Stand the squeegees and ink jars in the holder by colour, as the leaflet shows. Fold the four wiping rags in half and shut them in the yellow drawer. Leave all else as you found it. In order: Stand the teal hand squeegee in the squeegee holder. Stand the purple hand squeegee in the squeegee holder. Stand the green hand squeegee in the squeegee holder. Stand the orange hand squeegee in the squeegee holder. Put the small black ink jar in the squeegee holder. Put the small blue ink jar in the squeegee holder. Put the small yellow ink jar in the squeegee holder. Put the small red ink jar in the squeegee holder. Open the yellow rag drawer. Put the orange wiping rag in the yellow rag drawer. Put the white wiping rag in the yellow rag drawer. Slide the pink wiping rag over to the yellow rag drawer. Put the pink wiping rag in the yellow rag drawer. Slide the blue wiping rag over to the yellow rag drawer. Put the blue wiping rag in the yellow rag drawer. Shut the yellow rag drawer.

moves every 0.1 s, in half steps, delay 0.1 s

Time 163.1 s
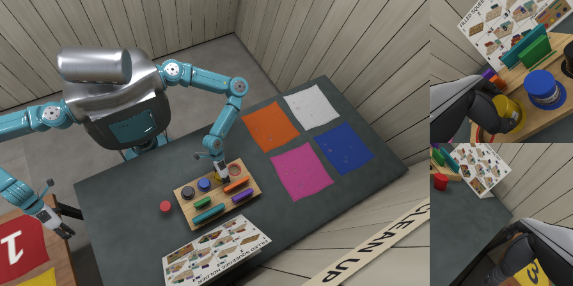C565 R367761275500600500563500422096t515488623i521606624m504606625e294702337 L528789335501600501442500581043t516484624i521426625m504426625e542724421

L500504500
L500504500
L500506500
L500508500t500483497m500506499
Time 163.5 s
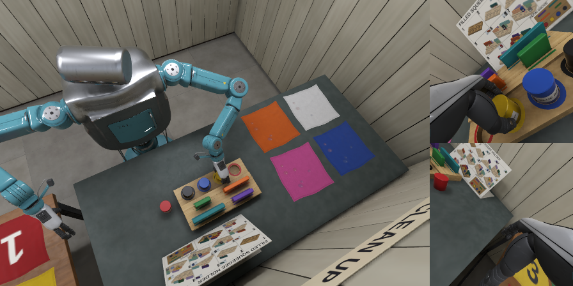C565 R367761275500600500563500422096t515488623i521606624m504606625e294702337 L528790335501600501442500581043t516484624i521426625m504426625e542725421

L500510500
L500500500
hold
hold
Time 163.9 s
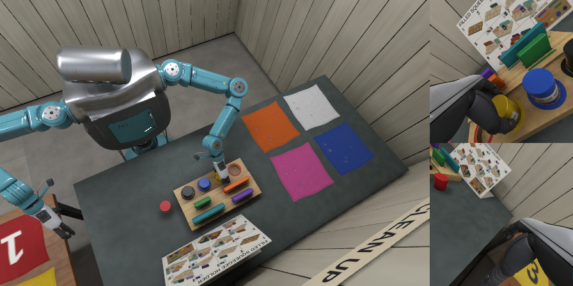C565 R367761275500600500563500422096t515488623i521606624m504606625e294702337 L528790335501600500442500581043t516484624i521427625m504426625e542725420

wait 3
Lt500490499i500505499m500503499
Lt500499500i500501500m500501500
Lt500501500i500499500m500499500
Lt500502500i500499500m500498500
Lt500502500i500498500m500498500
Lt500502500i500497500m500497500
Lt500507500i500491500m500491500
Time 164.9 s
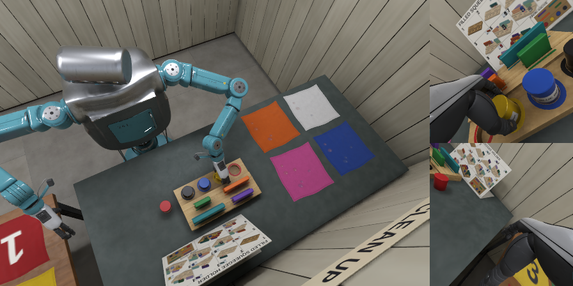C565 R367761275500600500563500422096t515488623i521606624m504606625e294702337 L528791335501600501442500581048t516487624i522424625m504423626e542725420

Lt500506500i500491500
Lt500504500
hold
hold
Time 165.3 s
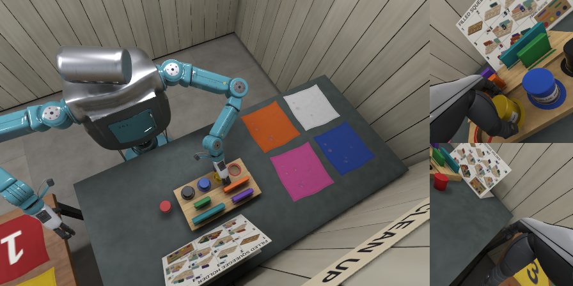C565 R367761275500600500563500422096t515488623i521606624m504606625e294702337 L528791335501600501442500581063t515493624i522415625m504415626e542725420

L500500502t500499500
hold
L500500500
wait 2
L500494500
L500486500
L500472500
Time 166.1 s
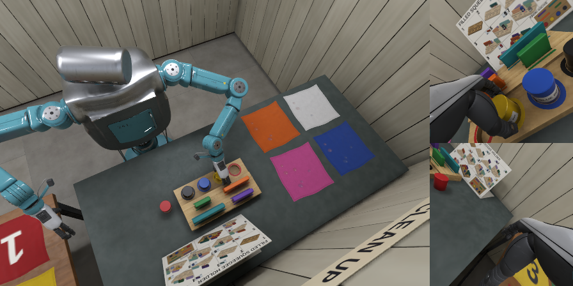C565 R367761275500600500563500422096t515488623i521606624m504606625e294702337 L528790335501600501442500581062t515492624i522415625m504415626e542725421

L500462500
L498452500
L496450499500504502500t500501500i499499500m500499500
L489458494498512500500
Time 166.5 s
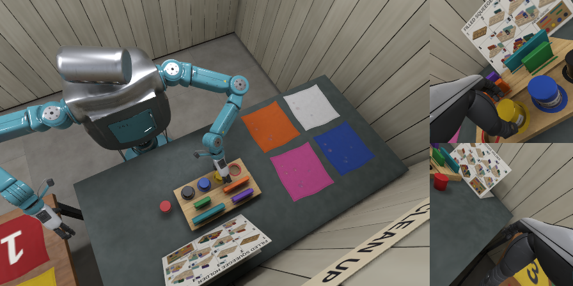C565 R367761275500600500563500422096t515488623i521606624m504606625e294702337 L528783335501600501442500581062t515492624i522415625m504415626e543722421

L482470489500518500500
L475482484500524500500
L468492481500530500500
L464498480500532500500
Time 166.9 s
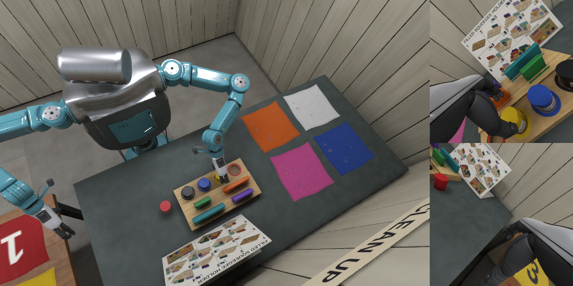C565 R367761275500600500563500422096t515488623i521606624m504606625e294702337 L524776333500600500452500588063t515492624i521414625m504414625e543720421

L464498480500534500500
L464498480500534500500e499494484
L464498480500534500500t500501500i500499500m500499500e499492482
L464500480500534502500
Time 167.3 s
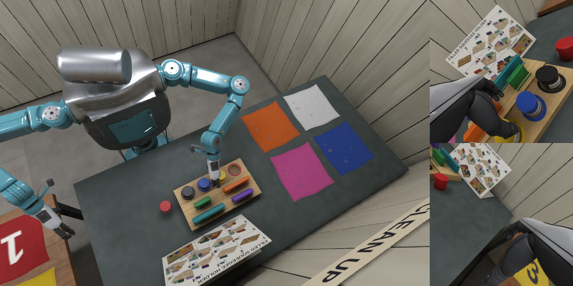C565 R367761275500600500563500422096t515488623i521606624m504606625e294702337 L516775328501600500475500597063t515492624i521414625m504414625e543719418

L464500480498532502500
L464498480498532500500
L464498480500534500500
L464498480500534500500
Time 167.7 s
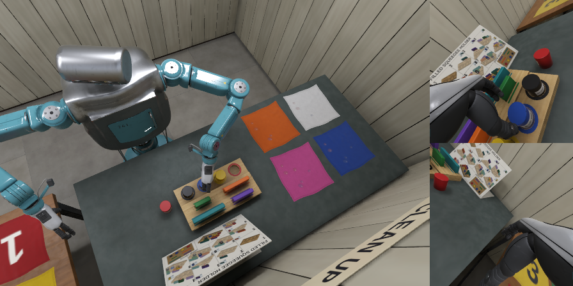C565 R367761275500600500563500422096t515488623i521606624m504606625e294702337 L509775324500600500500500600064t515493624i521414625m504413625e542719413

L466498479500534500500
L464498480500534500500
L464500480500532500500t500501500i500499500m500499500
L464500480500532500500
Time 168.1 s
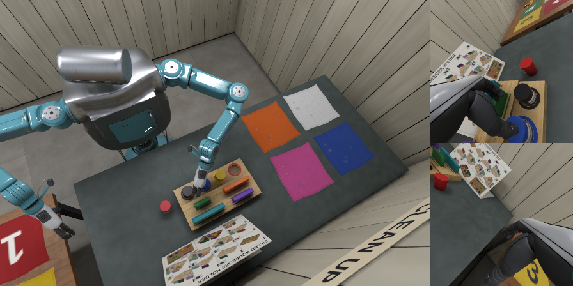C565 R367761275500600500563500422096t515488623i521606624m504606625e294702337 L501774319500600500525500597064t515493624i521414625m504413625e541719407

L464498480498534500500e490494465
L464498480500534500500
L466498479500534500500
L464498480500534502500
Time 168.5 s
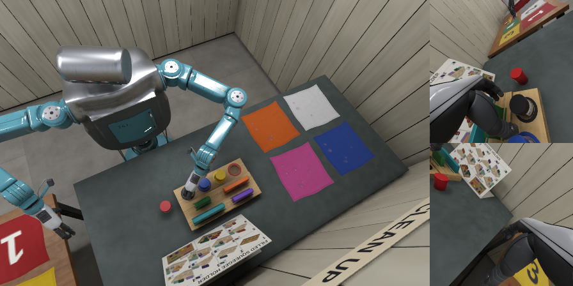C565 R367761275500600500563500422096t515488623i521606624m504606625e294702337 L493774315500600500548500588066t515494624i521413625m504413625e539718399

L464498480500532502500t500501500i500499500m500499500
L464498480500532500500
L464498480498534500500
L464500480498534500500
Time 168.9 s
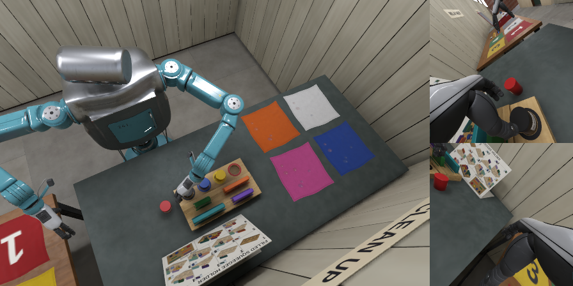C565 R367761275500600500563500422096t515488623i521606624m504606625e294702337 L486774311500600500568500573067t515494624i521412625m504412625e535720391

L466500479500534500500t500501500
L466498479500534500500
L464498480500534498500
L464498480500534498500
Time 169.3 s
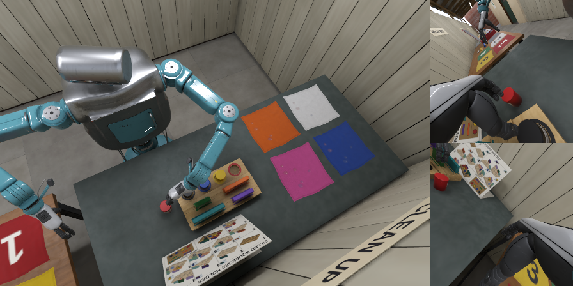C565 R367761275500600500563500422096t515488623i521606624m504606625e294702337 L478774306499600500584501554068t515495624i521412625m504412625e529722382

L464498480500532500500t500501500i500499500m500499500
L466500479500532500500
L466500479498532500500e456496456
L467502481498532500500
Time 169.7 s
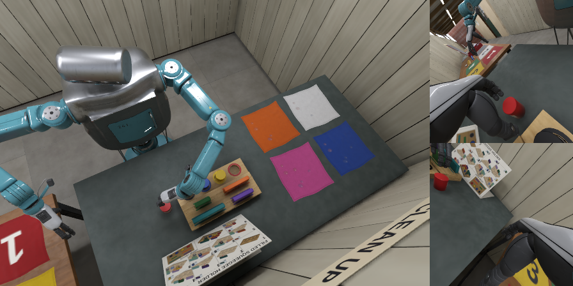C565 R367761275500600500563500422096t515488623i521606624m504606625e294702337 L470773302500600500595500531069t515495624i521411625m504411625e520723372

L469506483500528500500
L475518486500522500500
L484528490500514500500
L493536495500508500500
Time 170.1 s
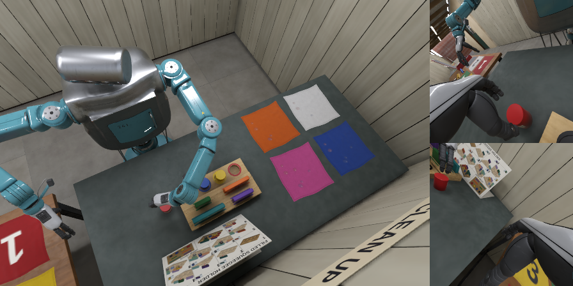C565 R367761275500600500563500422096t515488623i521606624m504606625e294702337 L464775298499600500599501511069t515495624i521411625m504411625e510723364

L497536496
L500528498
L500516500
hold
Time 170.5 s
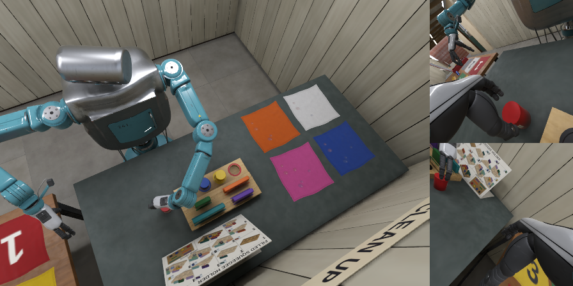C565 R367761275500600500563500422096t515488623i521606624m504606625e294702337 L463782297499600500600501507069t515495624i521411625m504411625e506727363

L500502500
hold
hold
L500504500
L500508500
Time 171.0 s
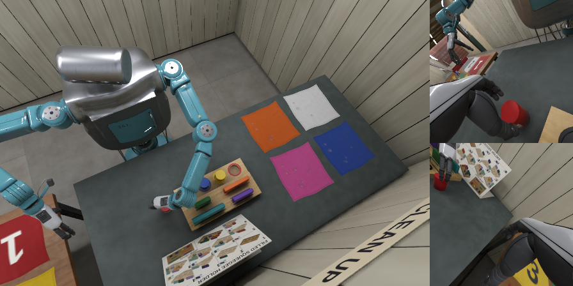C565 R367761275500600500563500422096t515488623i521606624m504606625e294702337 L463783297499600500600501507069t515495624i521411625m504411625e506727363

L500514500
L498520500
L498528500500500498500
L500532500
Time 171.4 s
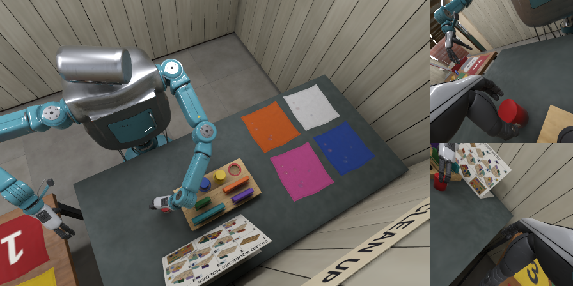C565 R367761275500600500563500422096t515488623i521606624m504606625e294702337 L463786297499600500600501507069t515495624i521411625m504411625e505729363

L502530500
L500526500
L500518500
L500510500
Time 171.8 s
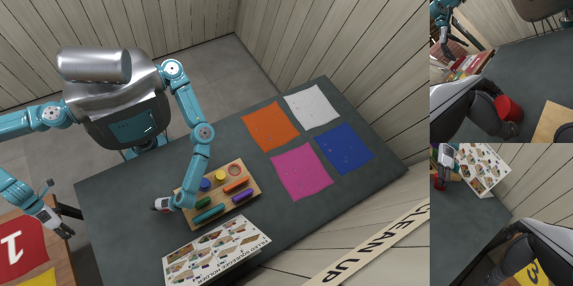C565 R367761275500600500563500422096t515488623i521606624m504606625e294702337 L463792297500600500600500507069t515495624i521411625m504411625e503731363

hold
hold
hold
Lt500495500i500505500m500505500
hold
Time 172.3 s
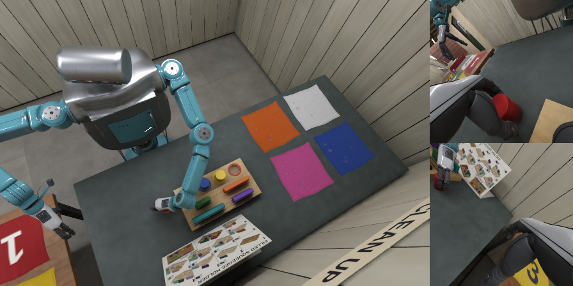C565 R367761275500600500563500422096t515488623i521606624m504606625e294702337 L463793297500600500600500507069t515495624i521411625m504411625e503732363

Lt500495500i500505500m500505500
Lt500495500i500505500m500505500
Lt500496500i500505500m500505500
Lt500496500i500505500m500505500
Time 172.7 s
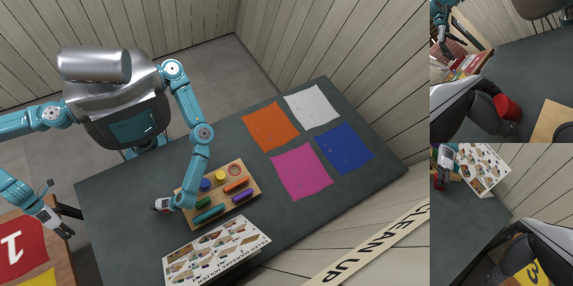C565 R367761275500600500563500422096t515488623i521606624m504606625e294702337 L463793297500600500600500507056t515489624i521418625m504418625e503732363

Lt500496500i500505500m500505500
Lt500496500i500505500m500505500
Lt500496500i500505500m500505500
Lt500496500i501500500m500505500
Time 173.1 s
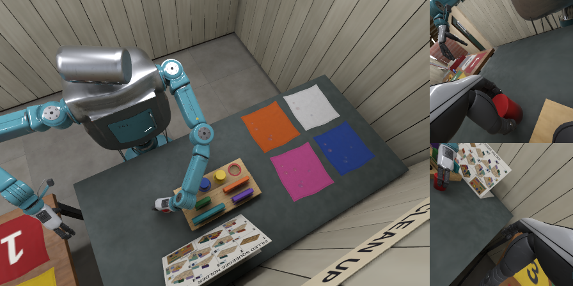C565 R367761275500600500563500422096t515488623i521606624m504606625e294702337 L463793297500600500600500507046t516485624i521424625m504424626e503732363

Lt500498500i500502500m500501500
Lt500491499i500506499m501502499
Lt500485497i499510498m501504498
Lt501484497i500510498m500505498
Lt501484497i500511498m500507498
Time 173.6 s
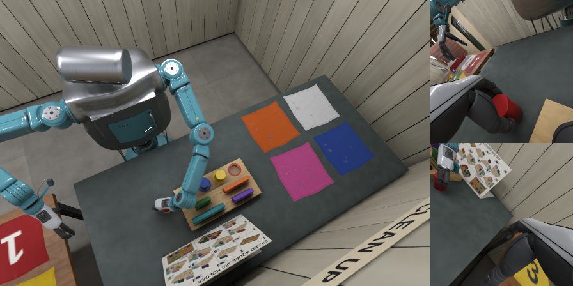C565 R367761275500600500563500422096t515488623i521606624m504606625e294702337 L463793297500600500600500507044t515483624i521425625m504424625e503732363

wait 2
L498496500
L498488500
L500474500e510482496
L500460500500502500500e514474498
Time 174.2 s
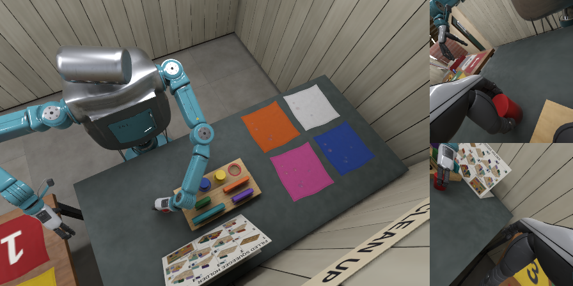C565 R367761275500600500563500422096t515488623i521606624m504606625e294702337 L463793297500600500600500507043t515483624i522425625m504425625e503732363

L500440500
L502426500500498500500
L507424503500494500500
L509432507500492500500
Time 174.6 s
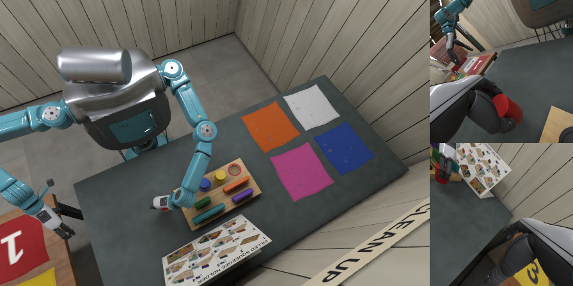C565 R367761275500600500563500422096t515488623i521606624m504606625e294702337 L463781297500600499600500507043t515483624i522425625m504425625e507726363

L516450510500484500500
L525470514502476500500
L531488517502470502500t502484497i499511498m500506499e549488537
L533496519500468502500
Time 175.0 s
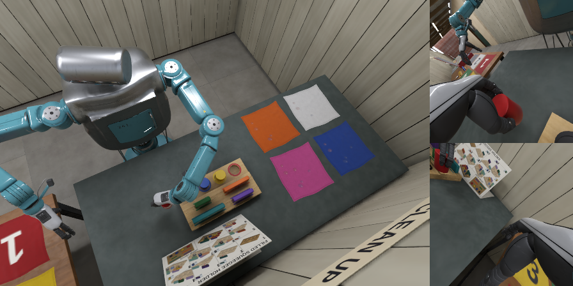C565 R367761275500600500563500422096t515488623i521606624m504606625e294702337 L466770299501600500598499519043t515483624i522425625m504425625e515721367

L534498521500466500500
L532500521500466500500
L534498521500466500500
L534500521500466502500
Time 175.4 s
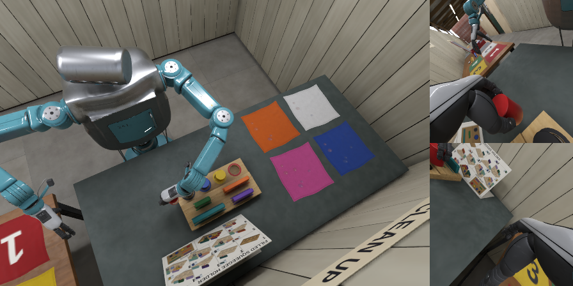C565 R367761275500600500563500422096t515488623i521606624m504606625e294702337 L473769303500600500591500543043t516483624i521425625m504425625e525719376

L533498519500466502500
L534500521500466500500
L534498521500466500500
L534498521502466500500
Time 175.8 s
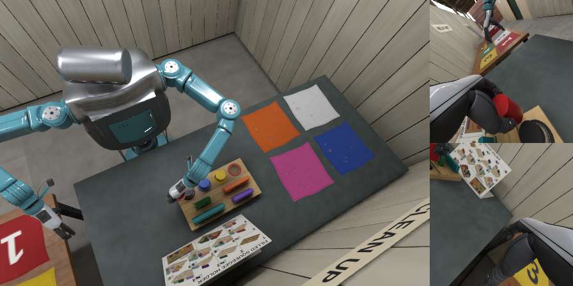C565 R367761275500600500563500422096t515488623i521606624m504606625e294702337 L481769308500600500577500564043t516483624i521425625m504425625e532718386

L533498519502466500500e522484537
L533500519500466500500e520484537
L534500521500466500500
L534500521500466500500
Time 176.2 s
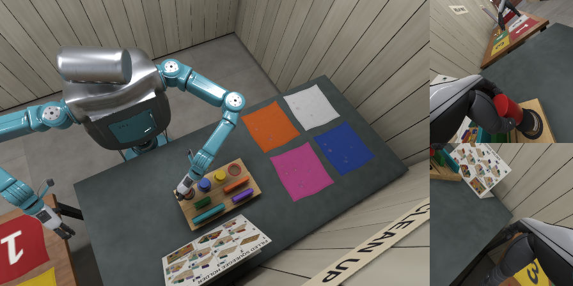C565 R367761275500600500563500422096t515488623i521606624m504606625e294702337 L488769312500600500558500581043t516483624i521425625m504425625e537716394

L535498519500466500500
L535498519500466500500
L534500521502466500500
L534500521502466500500
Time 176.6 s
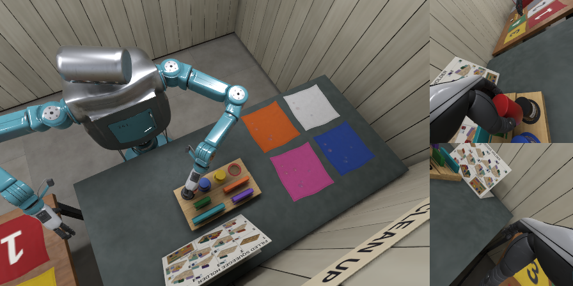C565 R367761275500600500563500422096t515488623i521606624m504606625e294702337 L495769316500600500536500593043t516483624i521425625m504425625e540715402

L533498519500466500500
L533498519500466500500
L534498521500466500500
L534500521500466500500
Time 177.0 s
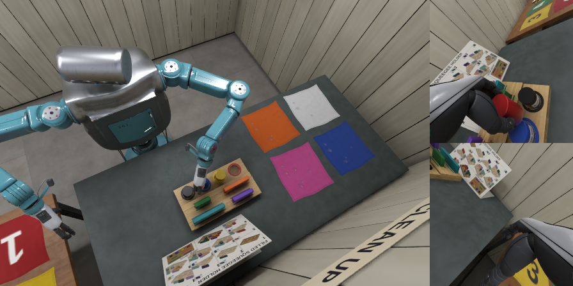C565 R367761275500600500563500422096t515488623i521606624m504606625e294702337 L503769321500600500511500599043t516483624i521425625m504425625e542715408

L533500519500466500500
L533500519500466500500
L533500519502466498500e505494515
L533500519502466498500e505494515
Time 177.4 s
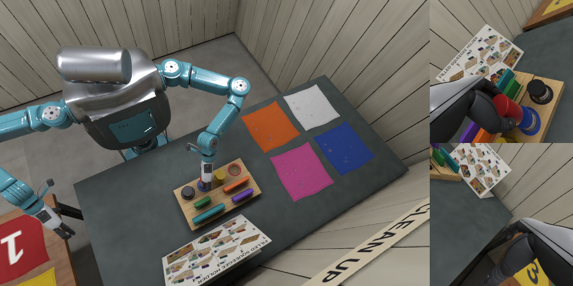C565 R367761275500600500563500422096t515488623i521606624m504606625e294702337 L510769325500600500486500599043t516483624i521425625m504425625e543716413

L533498519500466500500e502496514
L533498519500466500500
L533500519500466500500
L535500519500464500500
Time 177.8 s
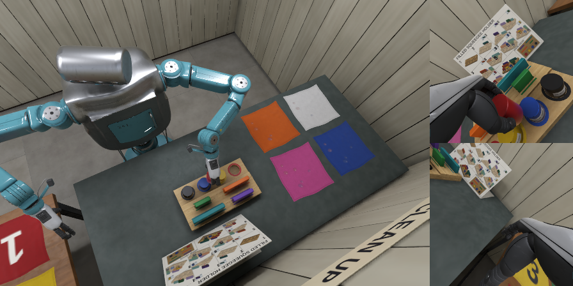C565 R367761275500600500563500422096t515488623i521606624m504606625e294702337 L517769329500600500461500592043t516483624i521425625m504425625e543715416

L535500519502466500500
L533500519502466500500
L533500519500466500500
L535498519500466498500
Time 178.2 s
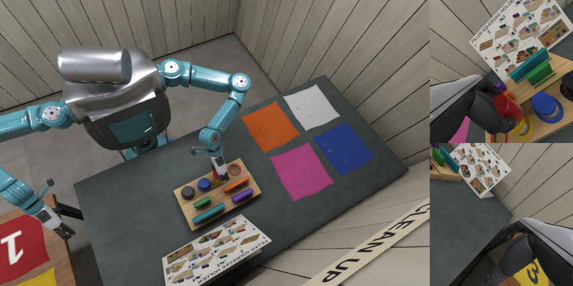C565 R367761275500600500563500422096t515488623i521606624m504606625e294702337 L525769333500600500439499579043t516483624i521425625m504425625e544715418

L535498519500466498500
L533500519500466500500t500484497
L533500519500466500500
L533500519500466500500
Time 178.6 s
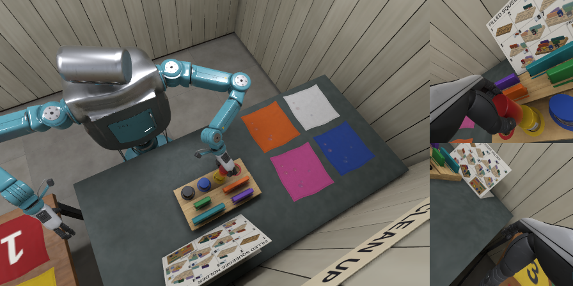C565 R367761275500600500563500422096t515488623i521606624m504606625e294702337 L532769337500600500421500561043t516483624i521425625m504425625e544716419

L533500519500466500500e500494498
L533500519502466500500
L533498519502466500500
L533500517500466500500
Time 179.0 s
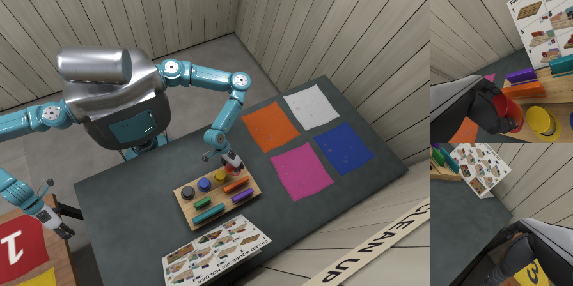C565 R367761275500600500563500422096t515488623i521606624m504606625e294702337 L540769341500600500408500539043t516483624i521425625m504425625e544715419

L531504515500470500500
L527510514500474498500
L518522511500480498500
L511532506500488500500
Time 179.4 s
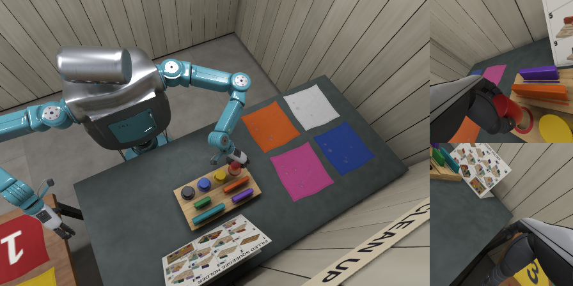C565 R367761275500600500563500422096t515488623i521606624m504606625e294702337 L546770345500600500401500517043t515483624i521425625m504425625e544716419

L507540503
L502544502500498500500
L500542502
L500536500
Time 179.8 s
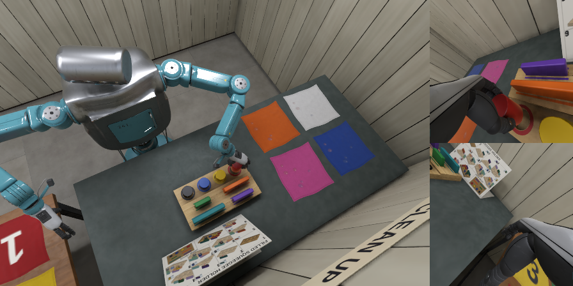C565 R367761275500600500563500422096t515488623i521606624m504606625e294702337 L548779346500600500401500511043t515483624i521425625m504425625e543719418

L500526500
L500514498
L500506500
hold
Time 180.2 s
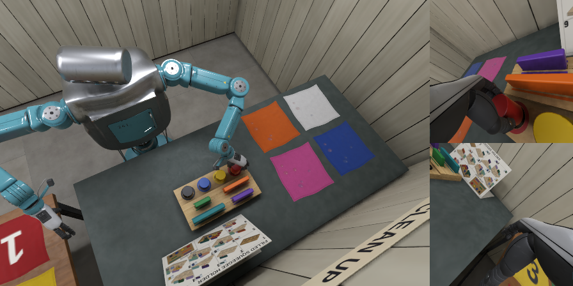C565 R367761275500600500563500422096t515488623i521606624m504606625e294702337 L548785346500600500401500511043t515483624i521425625m504425625e542722418

hold
hold
L498500500
L498502502e502494498
L500504502
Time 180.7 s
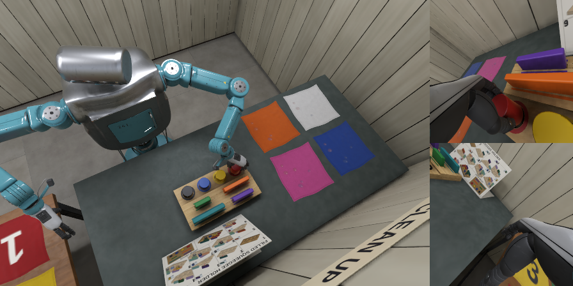C565 R367761275500600500563500422096t515488623i521606624m504606625e294702337 L548785346500600500401500511043t515483624i521425625m504425625e542722418

L500502502
L500504502
L500506502
L500506500
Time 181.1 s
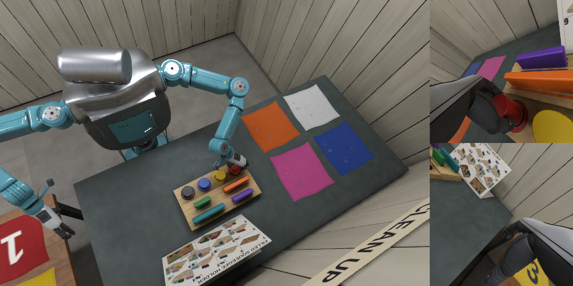C565 R367761275500600500563500422096t515488623i521606624m504606625e294702337 L548786346500600500401500511043t515483624i521425625m504425625e543721418

L500504500
L500504500
L500506500
L500506500
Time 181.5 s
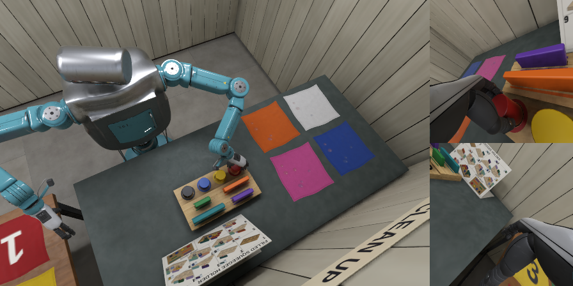C565 R367761275500600500563500422096t515488623i521606624m504606625e294702337 L548788346500600500401500511043t515483624i521425625m504425625e543722418

L500506500
L500504500
L500504500
L500506500
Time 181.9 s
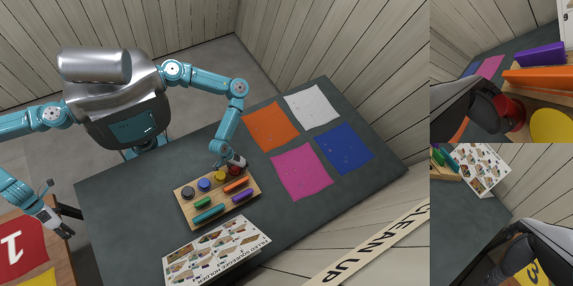C565 R367761275500600500563500422096t515488623i521606624m504606625e294702337 L548789346500600500401500511043t515483624i521425625m504425625e542722418

L500506500
L500506500
L500504500
L498504500
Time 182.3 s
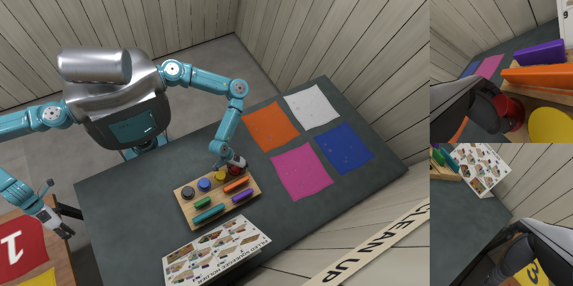C565 R367761275500600500563500422096t515488623i521606624m504606625e294702337 L548790346500600500401500511043t515483624i521425625m504425625e542723417

L500506500
L500508500
L500500500
hold
L500500500
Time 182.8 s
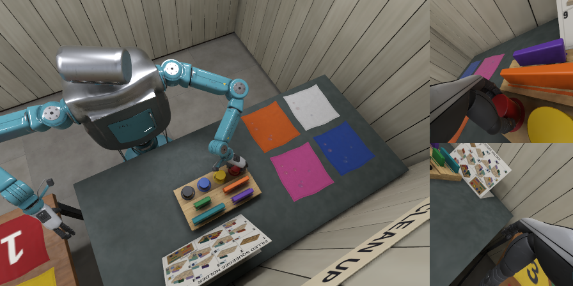C565 R367761275500600500563500422096t515488623i521606624m504606625e294702337 L548790346500600500401500511043t515483624i521425625m504425625e542723417

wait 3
Lt501489499i499507499m501504499
Lt500497500i500502500m500501500
Lt500501500i500499500m500499500
Lt500501500i500498500m500498500
Lt500501500i500498500m500498500
Lt500502500i500497500m500497500
Lt500507500i500493500m500493500
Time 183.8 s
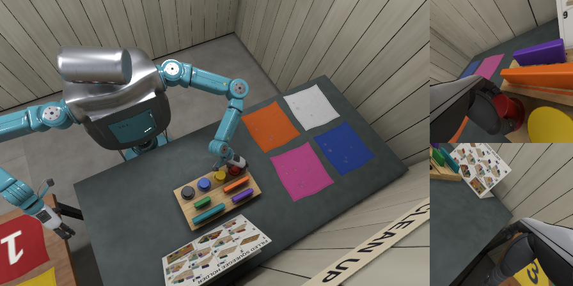C565 R367761275500600500563500422096t515488623i521606624m504606625e294702337 L548790346500600500401500511047t515486624i521423625m504423625e542723417

Lt500508500i500491500m500491500
Lt500506500
Lt500502500
hold
